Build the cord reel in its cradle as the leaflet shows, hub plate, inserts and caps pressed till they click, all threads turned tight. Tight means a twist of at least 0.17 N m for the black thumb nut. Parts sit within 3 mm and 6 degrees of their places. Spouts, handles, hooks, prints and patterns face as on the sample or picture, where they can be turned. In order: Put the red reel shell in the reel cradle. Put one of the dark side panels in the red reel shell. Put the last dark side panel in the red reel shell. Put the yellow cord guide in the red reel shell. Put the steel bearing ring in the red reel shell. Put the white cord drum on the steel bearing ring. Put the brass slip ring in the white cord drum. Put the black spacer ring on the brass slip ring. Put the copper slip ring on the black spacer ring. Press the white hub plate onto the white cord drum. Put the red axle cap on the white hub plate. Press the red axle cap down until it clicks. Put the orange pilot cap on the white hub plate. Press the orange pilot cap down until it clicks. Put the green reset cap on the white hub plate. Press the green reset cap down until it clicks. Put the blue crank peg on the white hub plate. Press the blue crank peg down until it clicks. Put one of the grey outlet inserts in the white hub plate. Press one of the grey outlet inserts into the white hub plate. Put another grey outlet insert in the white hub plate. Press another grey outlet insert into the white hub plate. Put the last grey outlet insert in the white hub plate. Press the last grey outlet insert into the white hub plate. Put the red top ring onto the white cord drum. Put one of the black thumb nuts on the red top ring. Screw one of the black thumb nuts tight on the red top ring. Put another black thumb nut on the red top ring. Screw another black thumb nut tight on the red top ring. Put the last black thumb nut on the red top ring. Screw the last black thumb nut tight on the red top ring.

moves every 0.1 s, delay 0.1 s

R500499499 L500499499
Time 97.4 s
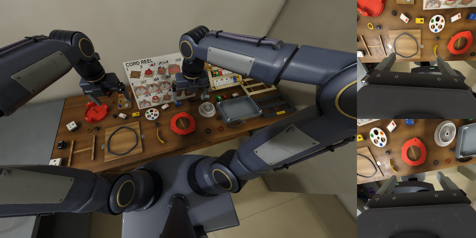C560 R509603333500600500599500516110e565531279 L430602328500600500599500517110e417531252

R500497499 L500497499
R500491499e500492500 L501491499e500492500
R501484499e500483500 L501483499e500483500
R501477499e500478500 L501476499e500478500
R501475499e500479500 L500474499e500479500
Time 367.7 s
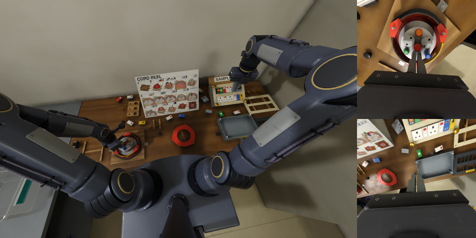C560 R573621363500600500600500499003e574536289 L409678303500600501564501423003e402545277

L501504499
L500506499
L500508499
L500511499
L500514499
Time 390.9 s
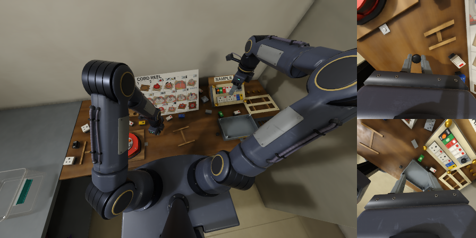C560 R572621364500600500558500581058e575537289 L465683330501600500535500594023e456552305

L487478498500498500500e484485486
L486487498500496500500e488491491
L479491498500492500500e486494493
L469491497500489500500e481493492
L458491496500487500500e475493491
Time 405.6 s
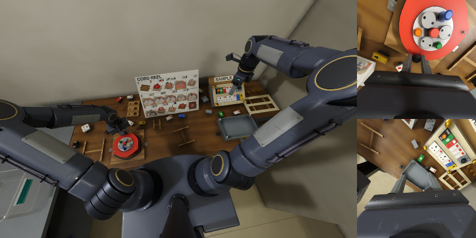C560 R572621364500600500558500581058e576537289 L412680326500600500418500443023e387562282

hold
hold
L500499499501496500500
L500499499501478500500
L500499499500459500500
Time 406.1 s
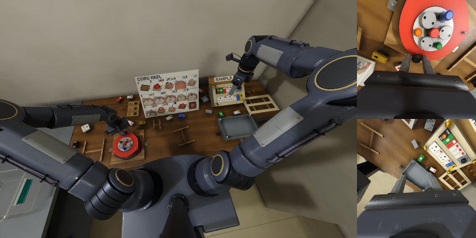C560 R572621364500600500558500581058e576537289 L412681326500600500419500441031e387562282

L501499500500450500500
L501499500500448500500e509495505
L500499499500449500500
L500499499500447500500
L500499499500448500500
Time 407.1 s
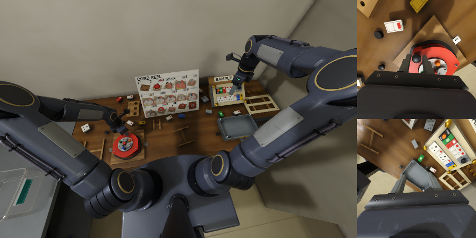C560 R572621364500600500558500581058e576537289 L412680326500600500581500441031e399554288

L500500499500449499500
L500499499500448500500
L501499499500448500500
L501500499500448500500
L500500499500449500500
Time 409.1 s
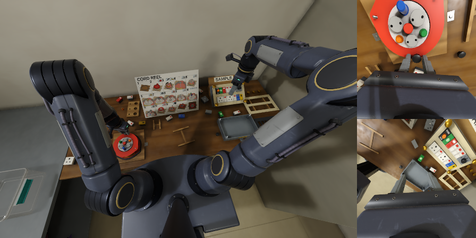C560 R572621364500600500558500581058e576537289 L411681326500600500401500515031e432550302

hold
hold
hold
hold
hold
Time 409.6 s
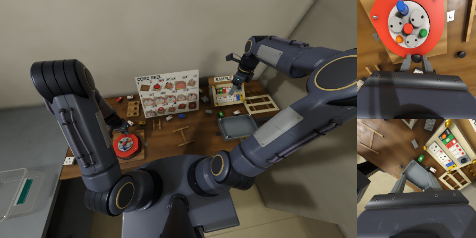C560 R572621364500600500558500581058e576537289 L412681326500600500401500516024e432550302

L499499499500503500500
L499499499500522500500
L499499499500542500500
L499499499500550500500
L500499499501552500500
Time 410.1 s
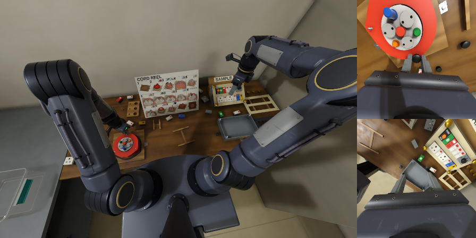C560 R572621364500600500558500581058e576537289 L411681326500600500411500546023e429550301

L500499499501551500500
L500499499500551500500
L500499499500551500500e480501492
L500499499500551500500
L499499499500552500500
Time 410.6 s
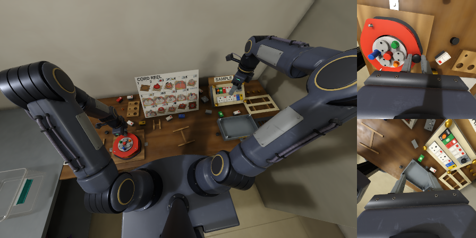C560 R572621364500600500558500581058e576537289 L412681326500600500490500599023e419549297

L500499499500552500500
L500499500500551500500
L499499499500552500500
L499499499500552500500
L500499499500551500500
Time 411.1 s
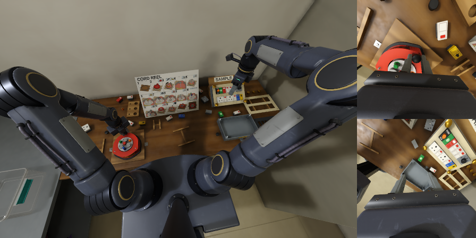C560 R572621364500600500558500581058e576537289 L412681326500600500578500563023e410551293

L500499499500551500500
L500499499500551500500
L500499499500552500500
L500499499500552500500
L500499499500552500500
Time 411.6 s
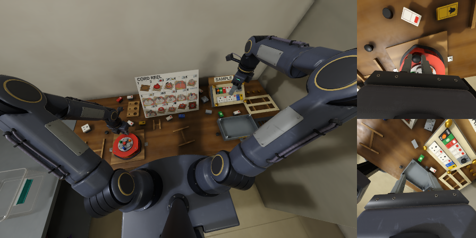C560 R572621364500600500558500581058e576537289 L412681326500600500596500471023e402553289

L500499499500553500500
L500499499500551500500
L500499499500552500500e484509492
L500499499500551500500
L500499499500551500500
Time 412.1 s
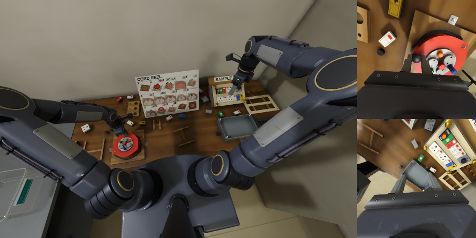C560 R572621364500600500558500581058e576537289 L412681326500600500528500404023e394557285

L500499499500552500500
L500499499500552500500
L500499499500553500500
L500499499500548500500
L500499499500531500500
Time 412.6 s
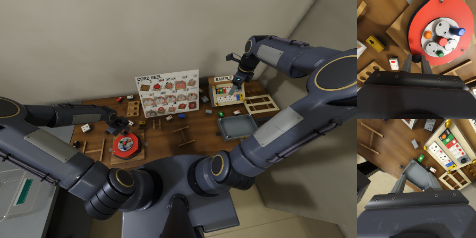C560 R572621364500600500558500581058e576537289 L412681326500600500436500423023e388561282

hold
hold
L500499499500500500500
hold
L500499499500500500510
L500499499500500500508
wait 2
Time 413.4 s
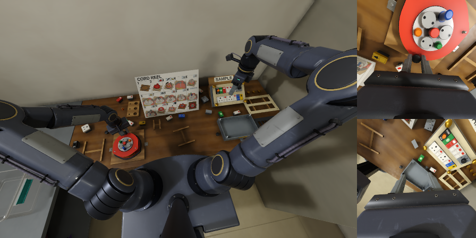C560 R572621364500600500558500581058e576537289 L412681326500600500418500443023e386562282

hold
hold
L500500499500496500500
L500500499500478500500
L500499499501459500500
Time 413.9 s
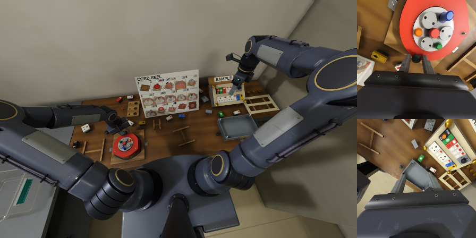C560 R572621364500600500558500581058e576537289 L412681326500600500422500438031e386562282

L501499499501450500500e509494504
L501499499500447500500
L500499499500449500500
L500499499500449500500
L500500499500447500500
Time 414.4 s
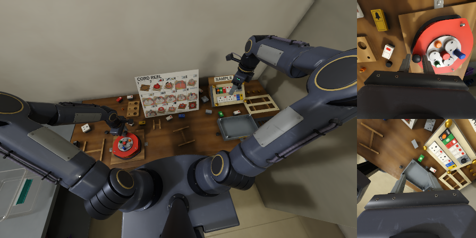C560 R572621364500600500558500581058e576537289 L412680326500600500504500400031e392558284

L500500499500447500500
L500499499500448499500
L500499499500449499500
L500499499500449500500
L500499499500449500500
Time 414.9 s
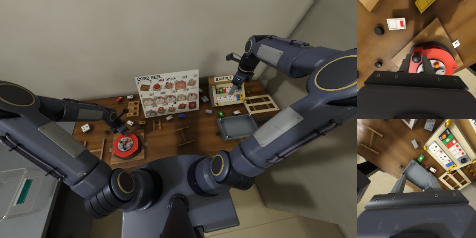C560 R572621364500600500558500581058e576537289 L411680326500600500586500448031e399554288

L501499499500447500500
L500500499500448500500
L500500499500448500500e512497507
L500499499500449500500
L500499499500448500500
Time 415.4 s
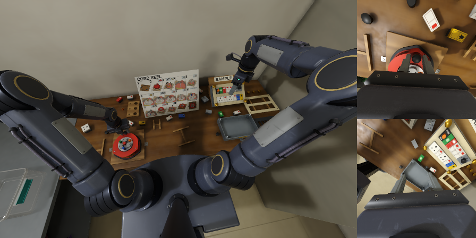C560 R572621364500600500558500581058e576537289 L411681326500600500590500543031e407551292

L500500499500448500500
L500500499500448500500
L500499499500449500500
L500499499501449500500
L500500499501449500500
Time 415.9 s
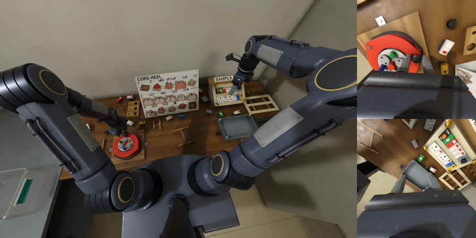C560 R572621364500600500558500581058e576537289 L411680326500600500513500599031e416549296

L500500499500449499500
L500499499500448499500
L500499499500449500500
L501500499500448500500
L501500499500447500500e516502508
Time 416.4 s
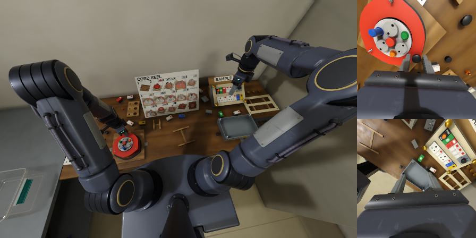C560 R572621364500600500558500581058e576537289 L411680326500600500425500566031e425549299

L500499499500452500500
L499499499500470500500
hold
L500500499
L500500499500501500480
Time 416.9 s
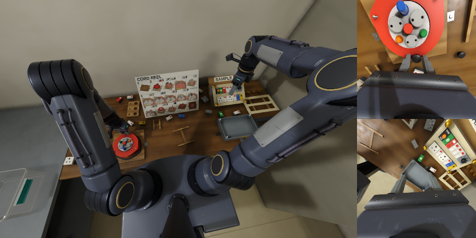C560 R572621364500600500558500581058e576537289 L411681326500600500401500515031e431550302

hold
hold
hold
hold
hold
L500500499500503500500
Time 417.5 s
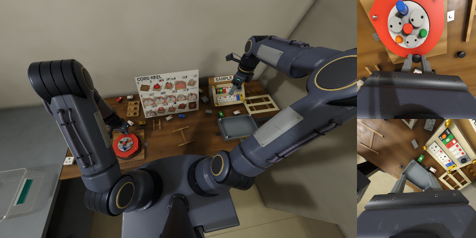C560 R572621364500600500558500581058e576537289 L411681326500600500401500516023e431550302

L500500499500522500500
L500500499500542500500
L500500499500551500500
L500500499500552500500
L500500499500551500500
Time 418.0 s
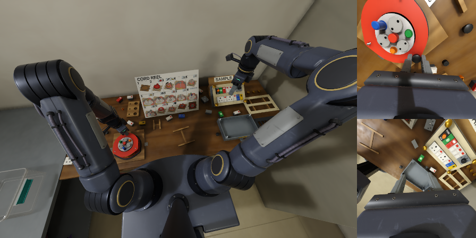C560 R572621364500600500558500581058e576537289 L412681326500600500429500570023e426549300

L500500499500552500500
L500500499500551500500
L499500499500552500500e480502492
L499500499500552500500
L499500499500551500500
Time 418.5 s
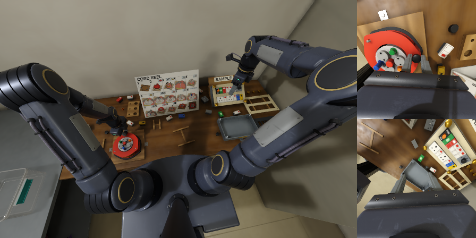C560 R572621364500600500558500581058e576537289 L412681326500600500520500598023e417549296

L500500499500551500500
L500500499500551500500
L500500499500551500500
L500500499500553500500
L500500499500552500500
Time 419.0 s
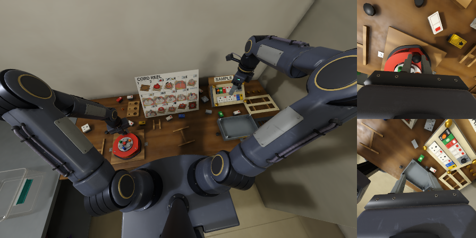C560 R572621364500600500558500581058e576537289 L412681326500600500592500538023e408551292

L500500499500551500500
L500500499500551500500
L500500499500551500500
L500500499500552500500
L500500499500552500500e483508492
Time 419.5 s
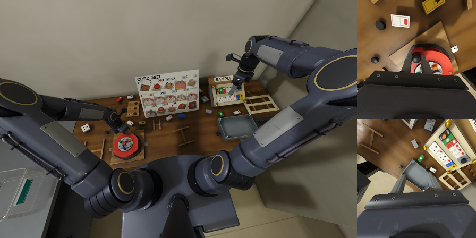C560 R572621364500600500558500581058e576537289 L412681326500600500583500444023e400554289

L500500499500551500500
L499500499500552500500
L500500499500551500500
L500500499500551500500
L500500499500552500500
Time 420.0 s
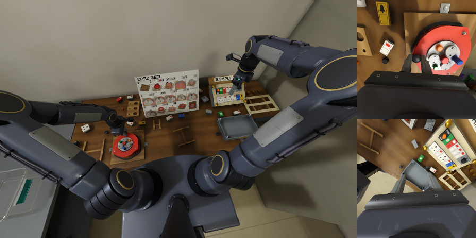C560 R572621364500600500558500581058e576537289 L412681326500600500500500400023e392558285

L500500499500552500500
L500500499500553500500
L500500499500548500500
L500499499500530500500
L500499499500511500500
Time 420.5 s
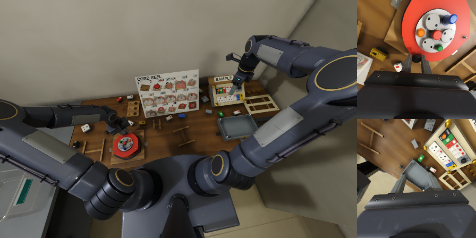C560 R572621364500600500558500581058e576537289 L412681326500600500420500440023e387562282

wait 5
L501499499
hold
hold
hold
L500499499500500500510
L500499499500500500508
hold
hold
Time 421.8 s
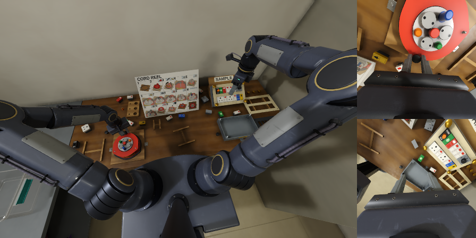C560 R572621364500600500558500581058e576537289 L412681326500600500418500443023e386562282

hold
hold
L500500499500488500500
L500500499500467500500e504497503
L500499499501453500500
L501499499500449500500
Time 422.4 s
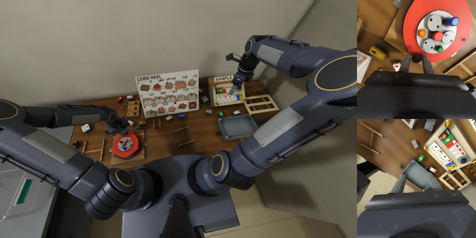C560 R572621364500600500558500581058e576537289 L412681326500600500433500426031e387561282

L501499499500449500500
L500499499500448500500
L500499499500448500500
L500500499500447500500
L500500499500449500500e510495506
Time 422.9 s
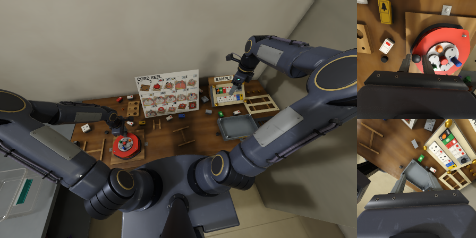C560 R572621364500600500558500581058e576537289 L412681326500600500525500403031e394557285

L500499499500448500500
L500499499500447500500
L501499499500448500500
L500499499500448500500
L500499499500448500500
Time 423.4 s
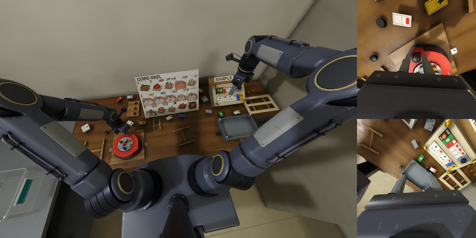C560 R572621364500600500558500581058e576537289 L412681326500600500594500466031e401553289

L500500499500449500500
L500500499500448500500
L500500499501448500500
L500499499501448500500
L500499499500449499500
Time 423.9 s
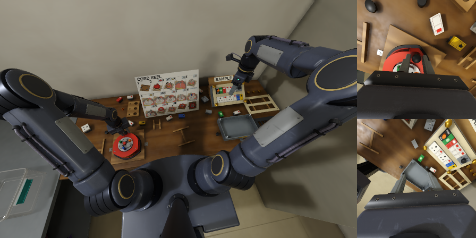C560 R572621364500600500558500581058e576537289 L412681326500600500580500561031e410551293

L500500499500449499500
L500500499500449500500e514499507
L500499499500449500500
L500499499500449500500
L500500499500449500500
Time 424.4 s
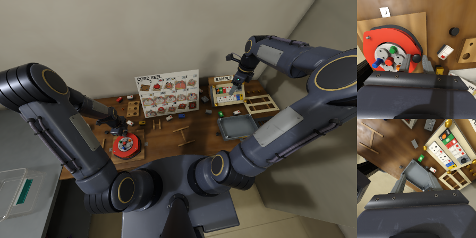C560 R572621364500600500558500581058e576537289 L412681326500600500493500600031e418549296

L500500499500449500500
L500499499500448500500
L500499499500449500500
L500500499500449500500
L500500499500461500500e511502505
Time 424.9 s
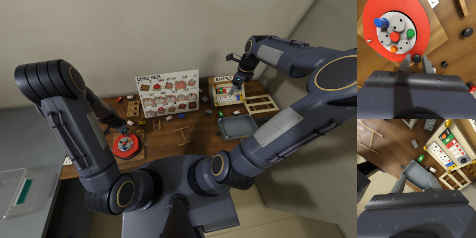C560 R572621364500600500558500581058e576537289 L412680326500600500413500550031e428549301

L500499500501482500500
hold
L500500499500500500500
L500500499500500500480
hold
hold
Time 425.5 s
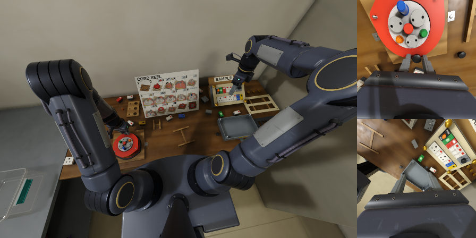C560 R572621364500600500558500581058e576537289 L412681326500600500401500515031e431550302

hold
hold
hold
L500499498500512500500
L500499498500533500500
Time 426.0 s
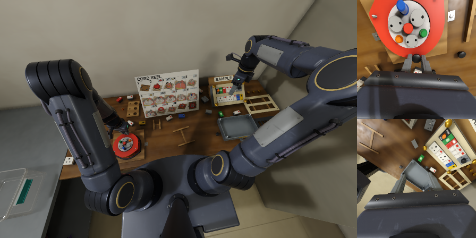C560 R572621364500600500558500581058e576537289 L412681326500600500402500517023e430550302

L500499499500548500500
L499499499500551500500
L499499499500551500500
L499499499500551500500
L500499499500552500500
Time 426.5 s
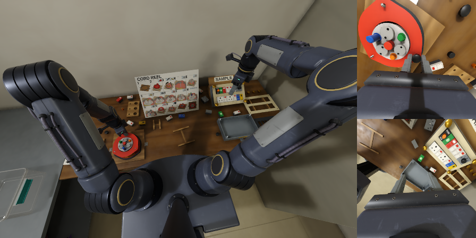C560 R572621364500600500558500581058e576537289 L412681326500600500453500588023e423549299

L500499499500551500500
L500499499500552501500e482502493
L500499499500552501500
L499499499500552500500
L499499500500552500500
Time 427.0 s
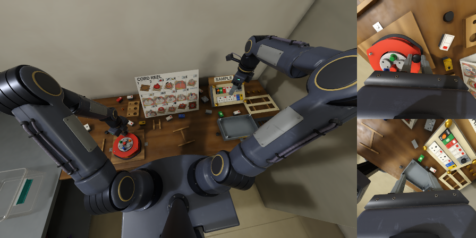C560 R572621364500600500558500581058e576537289 L412681326500600500546500589023e413550295

L500499500500553500500
L500499499500553500500
L500499499500552500500
L500499499500551500500
L500499499500552500500
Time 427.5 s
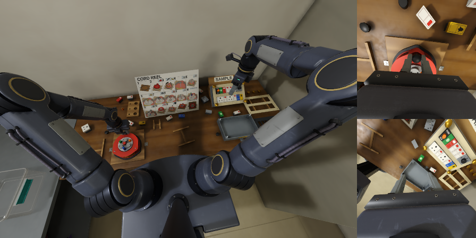C560 R572621364500600500558500581058e576537289 L412681326500600500600500509023e405552291

L500499499500551500500
L500499499500551500500
L500499499500552500500
L500499499500552500500
L500499499500551500500
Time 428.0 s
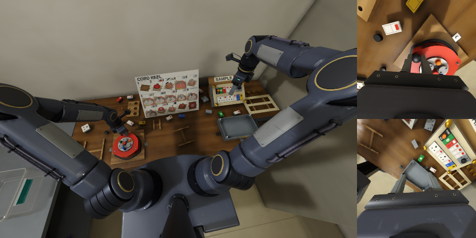C560 R572621364500600500558500581058e576537289 L412681326500600500563500422023e397555287

L500499499500551500500
L500499499500553500500
L500499499501552500500e486509493
L500499499501554500500
L499499499500554500500
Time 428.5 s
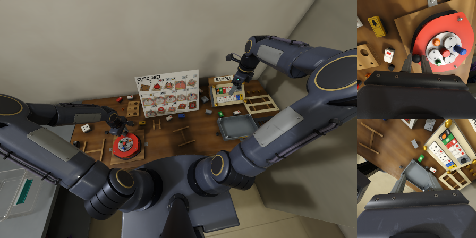C560 R572621364500600500558500581058e576537289 L412681326500600500472500404023e390559284

L499499499500554501500
L500500498500543500500
L500500497500522500500
hold
hold
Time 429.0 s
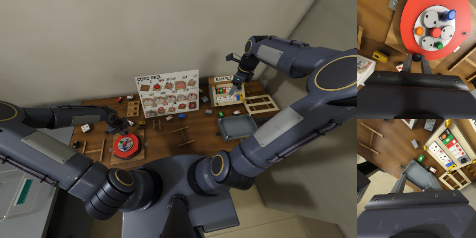C560 R572621364500600500558500581058e576537289 L412681326500600501418501442023e386563281

L499500497499501500510
L499500497499501500508
hold
hold
hold
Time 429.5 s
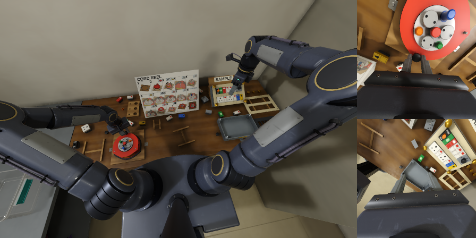C560 R572621364500600500558500581058e576537289 L412681326500600500418500443029e385563281

L500499498
hold
hold
L501493499
L500485499
L499474499
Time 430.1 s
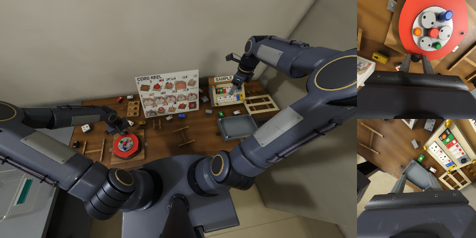C560 R572621364500600500558500581058e576537289 L412680326500600500418500443031e386562281

L499466499
L497468500
L495477500500498500500
L495485501500494500500
R500500498 L496489500500490500500
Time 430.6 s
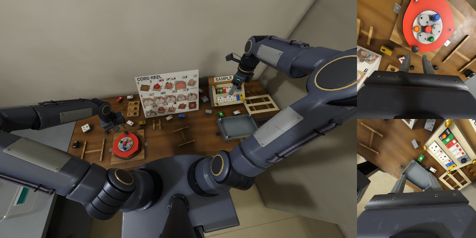C560 R572621364500600500558500581058e576537289 L410665326500600500418500442031e389554272

R499504496500498500500 L496488501500486500500
R499509492500495500500 L493485501500483500500
R498519485500491500500 L491483501500481500500
R497528479500487500480 L489482501500481500500
R496536475500484500500 L488480502500481500500
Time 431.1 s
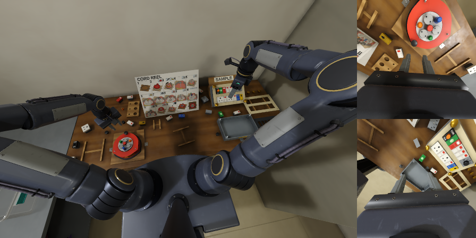C560 R571626361500600500552500586058e576537288 L407658327500600500437500422031e392549268

R496539473500483500500 L489480502500481500500
R496542471500482500500 L489480502500480500500
R496541471500481500500 L489480502500481500500
R495541471500481500500 L488480502500481500500e504496492
R496539472500482500500 L489480501500481500500e503496493
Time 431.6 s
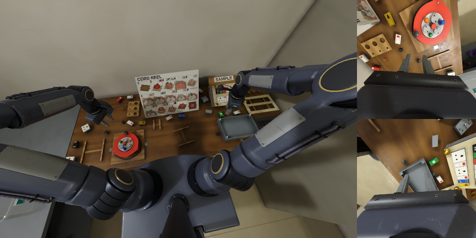C560 R569648346500600500521500598038e578538288 L401647329500600500470500405031e395545263

R496536474500483500500 L489480501500481500500
R497531479501485500500e508509512 L489480502500481500500
R498524484500487500500 L489481502500481500500
R499516490500489500500 L489481501500482501500
R499514493500493500500 L489480501500481500500
